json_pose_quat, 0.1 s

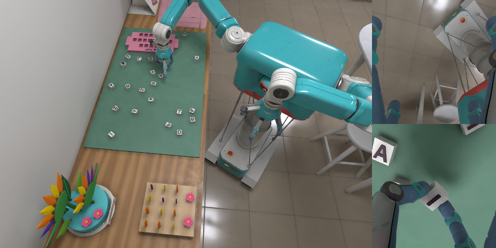R 235 -560 58, 1 1 -100, -63 78 0, 18, tips 0 -16 123, 90 0 113, 0 16 123, -90 0 114. L 417 34 271, 0 0 -100, 0 -100 0, 126, tips 0 73 123, 73 0 123, 0 -73 123, -73 0 123. Base. Camera 929 49 983, -42 -28 -86, -58 82 2
{"right": {"position": [0.235, -0.560, 0.058], "rotation": [0.005, -0.335, 0.942, 0.004], "gripper": 0.018, "thumb": [0.000, -0.016, 0.123], "index": [0.090, 0.000, 0.113], "middle": [0.000, 0.016, 0.123], "ring": [-0.090, 0.000, 0.114]}, "left": {"position": [0.417, 0.034, 0.271], "rotation": [0.000, -1.000, 0.000, 0.001], "gripper": 0.126, "thumb": [0.000, 0.073, 0.123], "index": [0.073, 0.000, 0.123], "middle": [0.000, -0.073, 0.123], "ring": [-0.073, 0.000, 0.123]}, "base": [0.000, 0.000, 0.000]}

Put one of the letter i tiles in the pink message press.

{"right": {"position": [0.193, -0.609, 0.057], "rotation": [0.005, -0.323, 0.946, -0.001], "gripper": 0.003, "thumb": [0.000, -0.014, 0.122], "middle": [0.000, 0.012, 0.121], "ring": [-0.089, 0.000, 0.114]}, "left": {"rotation": [0.000, -1.000, 0.000, 0.002]}}
